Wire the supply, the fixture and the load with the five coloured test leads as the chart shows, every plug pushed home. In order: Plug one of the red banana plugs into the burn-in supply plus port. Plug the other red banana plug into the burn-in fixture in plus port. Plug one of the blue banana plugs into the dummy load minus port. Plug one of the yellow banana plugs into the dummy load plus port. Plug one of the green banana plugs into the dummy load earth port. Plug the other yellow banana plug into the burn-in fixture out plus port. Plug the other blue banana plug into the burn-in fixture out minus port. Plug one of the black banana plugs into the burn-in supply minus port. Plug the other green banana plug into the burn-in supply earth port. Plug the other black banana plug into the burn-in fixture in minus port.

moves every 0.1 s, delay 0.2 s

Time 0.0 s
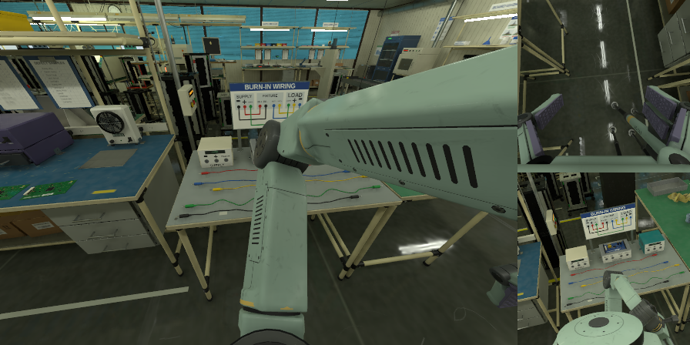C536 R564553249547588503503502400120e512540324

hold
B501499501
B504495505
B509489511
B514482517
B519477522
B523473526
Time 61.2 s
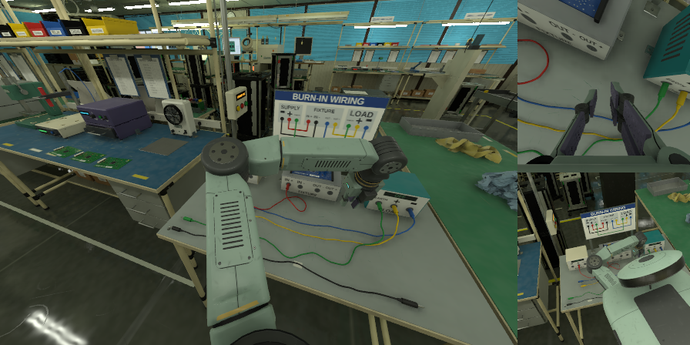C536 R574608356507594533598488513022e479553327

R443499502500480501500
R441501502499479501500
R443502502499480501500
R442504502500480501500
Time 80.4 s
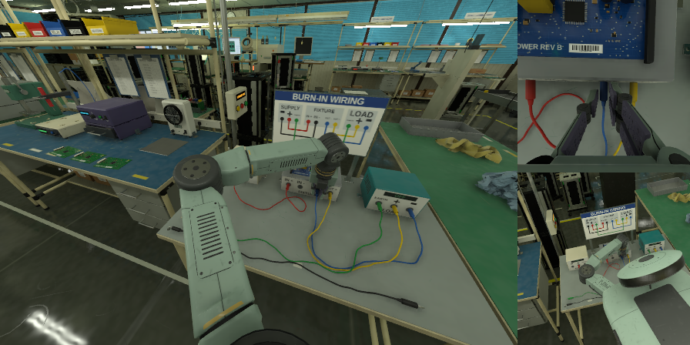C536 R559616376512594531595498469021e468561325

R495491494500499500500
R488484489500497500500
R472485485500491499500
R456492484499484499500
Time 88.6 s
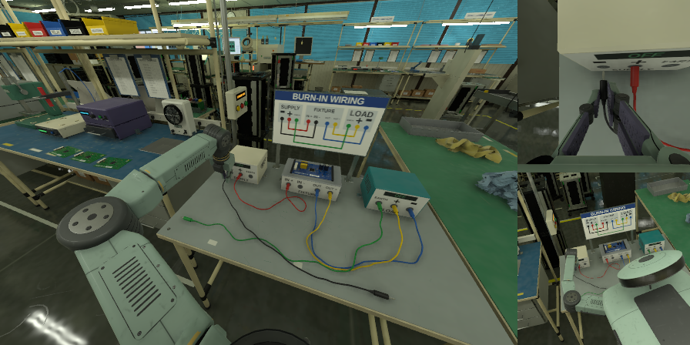C536 R465616403496593536594516468012e432567298

R502500506
R502500506
R502500506
R502500506
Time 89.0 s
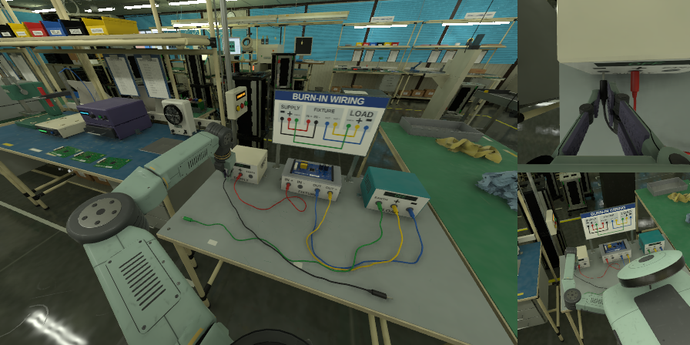C536 R466616405496594535593516468012e434567301

R503500507
R502500507
R503500508
R503500509
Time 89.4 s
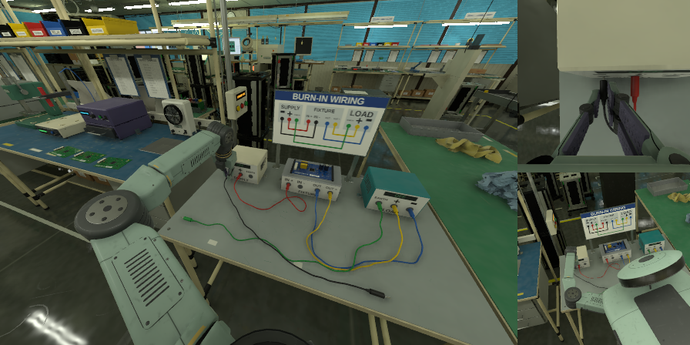C536 R466616407496594535593516468012e435567303

hold
hold
hold
R501500502
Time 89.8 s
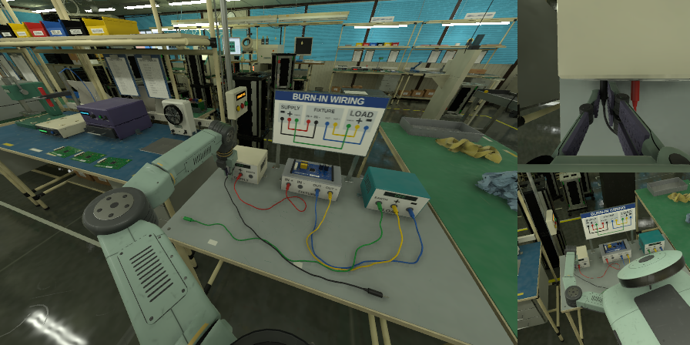C536 R467616408495594534593516468012e437567304

R500500500502500499510
hold
R499500499
hold
R500499499
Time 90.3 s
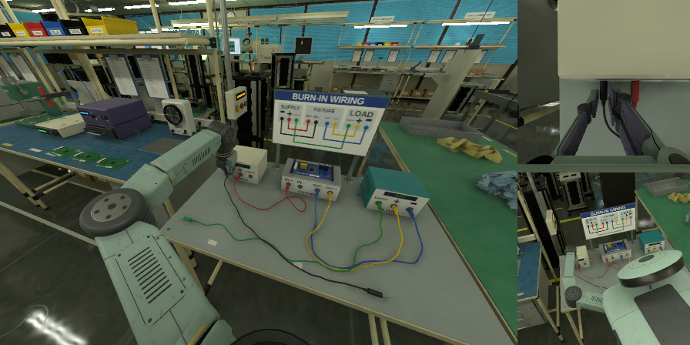C536 R466615408496593535594516468022e436567303

R498492494500499500500
R496485487500496499500
R494484481501490498500e489494484
R493490477501485497500
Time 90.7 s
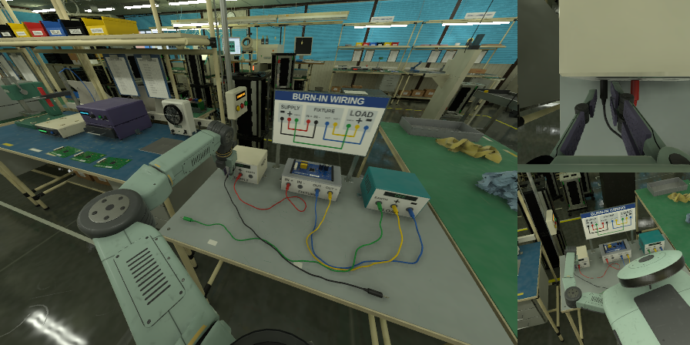C536 R466615407496593535594516469022e435566302

R492496476500482496500
R492496476501481495500
R492496476501481495500
R492496475501481495500
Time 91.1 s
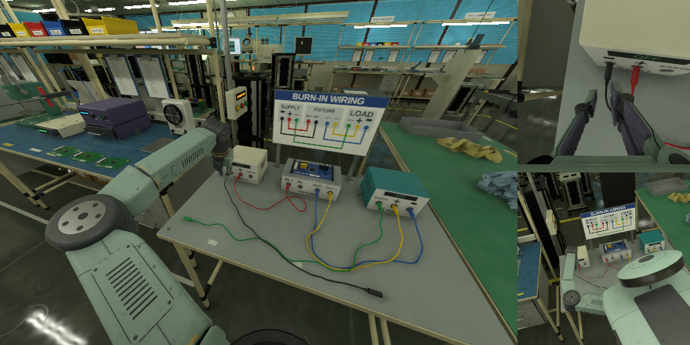C536 R463609397493593536599512490022e429563293

R492496476500481496500
R492497476500482496500
R493499476501482496500
R493500476501481496500
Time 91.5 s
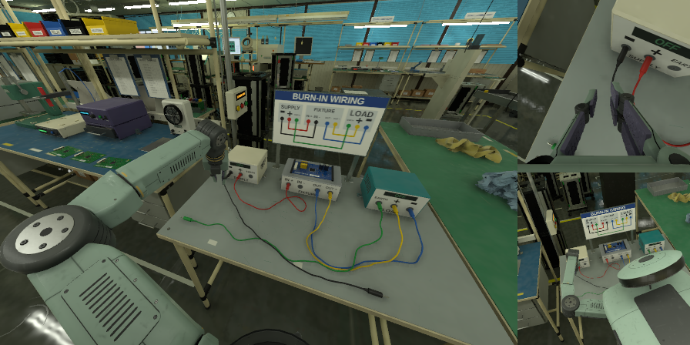C536 R460608387489593535598505517022e425561285

R493501476501481496500
R492503475501481496500
R492504475501481497500
R492505475501481497500
